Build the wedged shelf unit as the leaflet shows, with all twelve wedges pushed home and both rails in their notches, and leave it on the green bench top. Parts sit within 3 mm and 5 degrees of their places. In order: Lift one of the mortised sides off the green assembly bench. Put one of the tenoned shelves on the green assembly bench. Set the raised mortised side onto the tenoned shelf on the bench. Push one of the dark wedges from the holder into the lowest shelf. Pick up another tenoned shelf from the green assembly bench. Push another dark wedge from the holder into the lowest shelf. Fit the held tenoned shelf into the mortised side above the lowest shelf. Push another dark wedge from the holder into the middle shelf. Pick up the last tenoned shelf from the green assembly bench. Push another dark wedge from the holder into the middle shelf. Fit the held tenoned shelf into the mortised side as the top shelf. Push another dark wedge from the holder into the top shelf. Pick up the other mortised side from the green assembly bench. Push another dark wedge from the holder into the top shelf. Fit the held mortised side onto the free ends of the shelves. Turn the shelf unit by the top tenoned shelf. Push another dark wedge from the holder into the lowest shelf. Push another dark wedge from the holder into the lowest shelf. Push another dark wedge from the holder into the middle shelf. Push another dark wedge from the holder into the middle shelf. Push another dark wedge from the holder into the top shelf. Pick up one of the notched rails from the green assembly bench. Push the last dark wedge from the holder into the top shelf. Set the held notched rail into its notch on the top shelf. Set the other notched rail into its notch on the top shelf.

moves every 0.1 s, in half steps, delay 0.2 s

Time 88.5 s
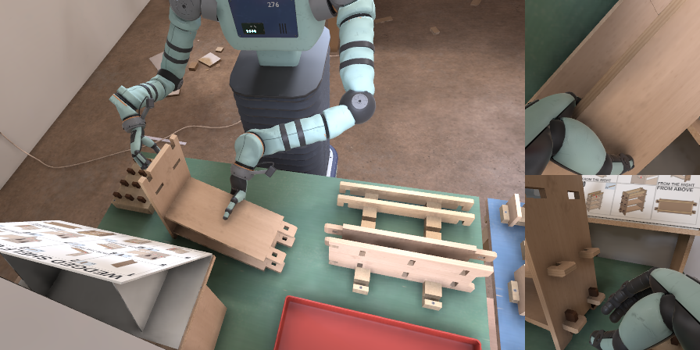C553 R394691407562573473467493406019t512523605i518555605m503556605e390689507 L452692360460494408522403496019t512477604i516446605m503446605e542662417

R451528509506492495500 L535496570t501498500i502500500m500500501
R474512506505496497500 L539496577502498504500t501495499i501501500m500500501
R488502504 L539498577505494506500t501489498i500505500m500502500
L534498563513486516500t500499500i500501501m500503500
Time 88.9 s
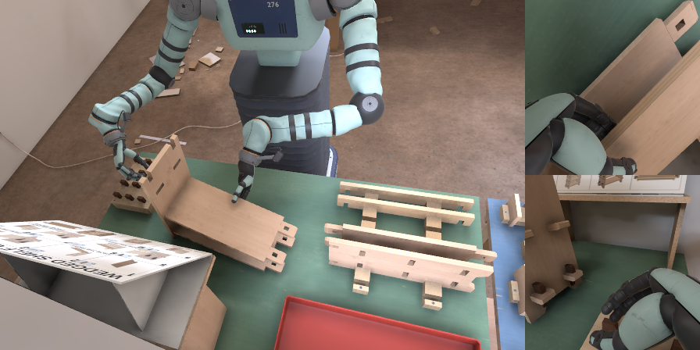C553 R381698409568570481473499404019t512523605i518555605m503556605e385686506 L459692374460495408523403495024t513478604i518441605m503440605e551669421

L530498545523478527500t500499500i500501500m500502499
R503498501 L532500531528472533500t501491497i500506498m500505498
L539504523527470536500t500502500i500501500m501500500
L546506515525472536500t500497499i500504499m500501500
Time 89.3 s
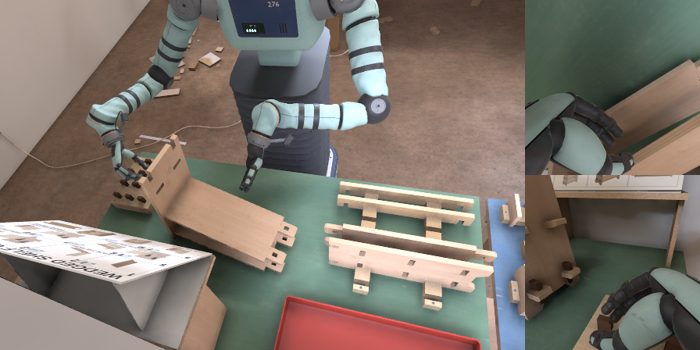C553 R380699409568571481473500404019t512523605i518555605m503556605e385685506 L466693385475504403541410485015t513472603i518444605m503444604e556677429

R503496501 L554506509524472537500t499507502i500499501m500500501
L561506500524472537500i500499501
L568506492522474538500
L573506485520476539500
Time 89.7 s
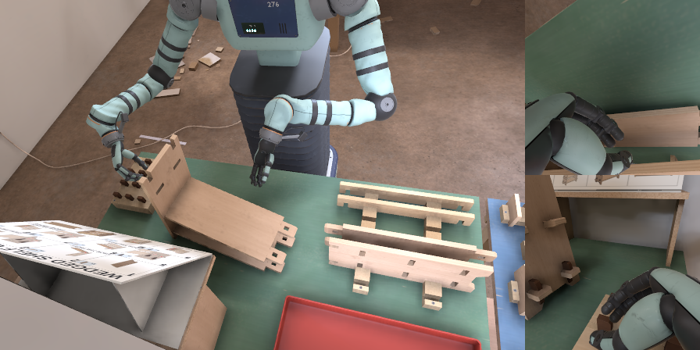C553 R380699409568571481473500404019t512523605i518555605m503556605e385685505 L478695387493518402568429482017t513474604i518445605m504444605e565683438

L579504478521476541500
L584500471519476542500t500501500
L584496466517478543500
L582490463519474537500
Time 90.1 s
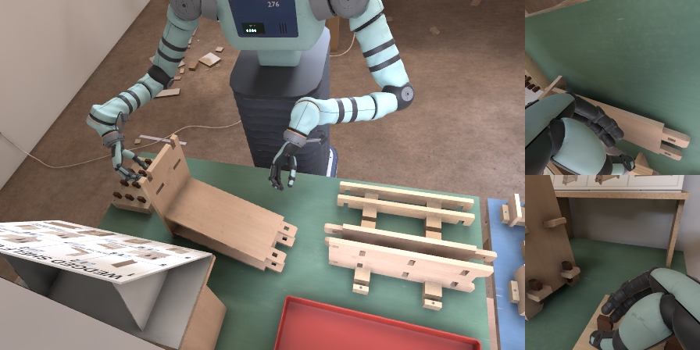C553 R380699409568571481473500404019t512523605i518555605m503556605e385685505 L495697382502533406589457487019t512476604i518444606m504444605e580682447

L582486458523468528500
L578480456528464524500
L576474455529462521500
L569468456527462522500e510486488
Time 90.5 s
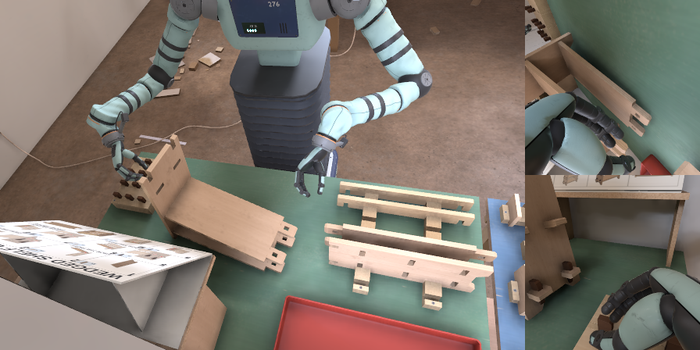C553 R381699409568571481473500404019t512523605i518555605m503556605e385685505 L513695374513551415598481504020t512477604i518444606m504444605e590678450

L565464456525462523500e503486485
L559462457525462523500
L553460459525460523500
L545460461523460524500
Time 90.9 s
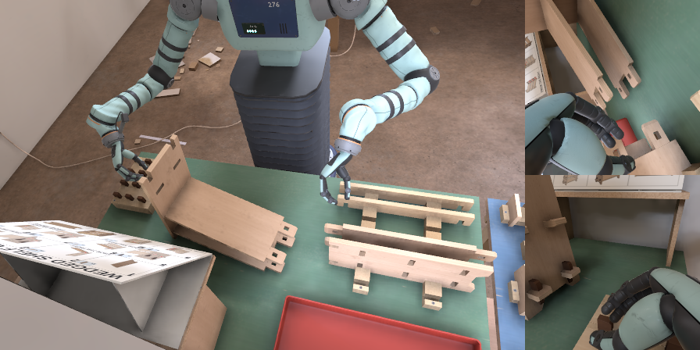C553 R380699409568571481473500404019t512523605i518555605m503556605e385685505 L528689364524570433595496530020t512477604i518444606m504444605e592674447

L538460465523460524500
L533462468523460522500
L528462468523460522500
L523464470521458523500
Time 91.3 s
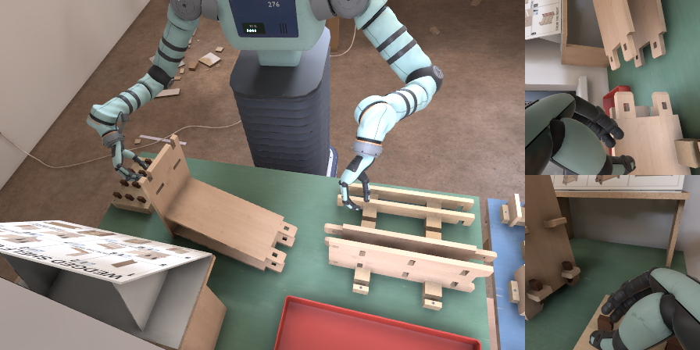C553 R381699409568571481473500404019t512523605i518555605m503556605e385685505 L537681357527586455582504557020t512477604i518444606m504444605e590669440

L520466474521458523500
L517468476522460525500
L512472476520460526500
L509476478520460526500
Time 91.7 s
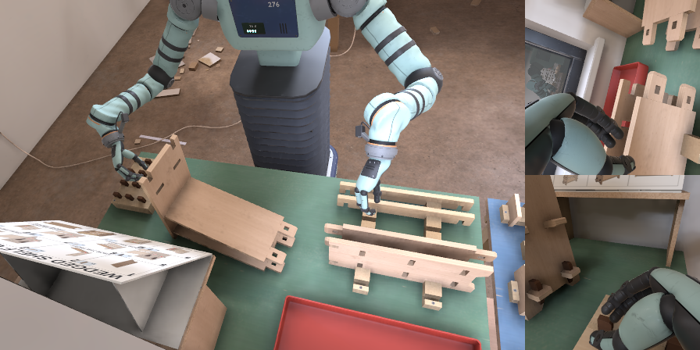C553 R381699409568571481473500404019t512523605i518555605m503556605e385685505 L541675351520596479559506581020t512477604i518444606m504444605e586664432

L508478480520462526500
L508482485515470521500e478490480
L504488491512478514500
L503492496507488510500
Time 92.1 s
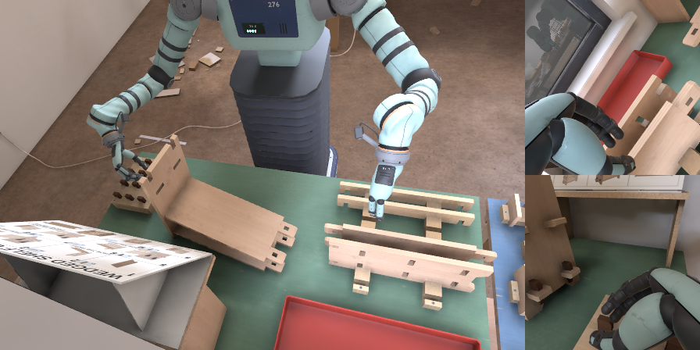C553 R380699409568571481473500404019t512523605i518555605m503556605e385685506 L543671347504600496534502594020t512477604i518444606m504444605e582661427

L502494499502494504500
hold
L501498502500500500500
hold
